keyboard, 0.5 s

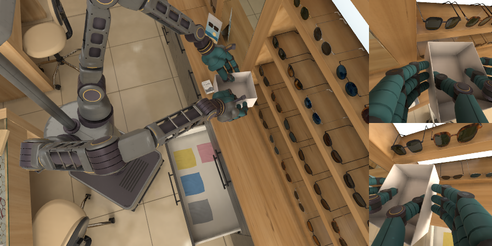R 279 1200 596, 55 71 43, 35 27 -90, 2, tips 0 -16 232, 37 14 234, 0 14 234, -37 14 234. L 258 1194 768, 61 77 -18, -4 -20 -98, 0, tips 0 13 232, 37 -16 234, 0 -16 234, -37 -16 234. Camera 1883, 0 93 38, 100 0 0

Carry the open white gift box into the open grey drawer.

R> a21 f17 s110 e1 x2 L> a16 f17 s110 e1 x1
